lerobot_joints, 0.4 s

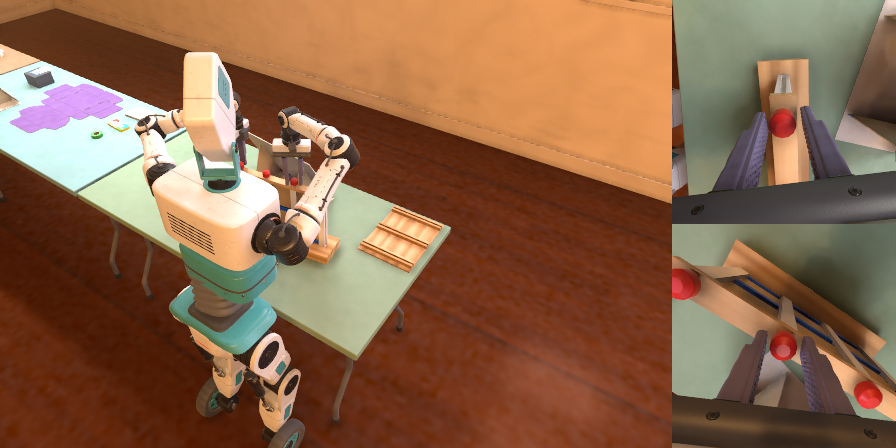R joints 113 -1 -103 75 116 -84 38, 446 66 313, 0 0 -100, -55 83 0, 38. L joints 89 62 -72 111 97 -107 -25, 411 296 313, 0 0 -100, 97 25 0, 38. Torso joints 395. Base. Camera -609 -839 1334, 62 42 -66, 57 -82 1
{"right_j1.pos": 113.0, "right_j2.pos": -1.4, "right_j3.pos": -103.3, "right_j4.pos": 74.7, "right_j5.pos": 115.9, "right_j6.pos": -83.5, "right_j7.pos": 38.5, "right_grip.pos": 30, "left_j1.pos": 89.4, "left_j2.pos": 61.6, "left_j3.pos": -71.6, "left_j4.pos": 111.2, "left_j5.pos": 96.5, "left_j6.pos": -106.9, "left_j7.pos": -24.8, "left_grip.pos": 30, "t1.pos": 394.6, "forward.pos": 0.0, "left.pos": 0.0, "turn_left.pos": 0.0}

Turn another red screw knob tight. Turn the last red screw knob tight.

{"right_j1.pos": 108.9, "right_j2.pos": -0.8, "right_j3.pos": -97.8, "right_j4.pos": 74.3, "right_j5.pos": 110.6, "right_j6.pos": -87.6, "right_j7.pos": -11.3, "right_grip.pos": 30, "left_j1.pos": 91.3, "left_j2.pos": 62.1, "left_j3.pos": -73.8, "left_j4.pos": 111.3, "left_j5.pos": 97.2, "left_j6.pos": -105.8, "left_j7.pos": 27.4, "left_grip.pos": 30, "t1.pos": 393.3, "forward.pos": -0.2, "left.pos": -0.1, "turn_left.pos": 0.0}
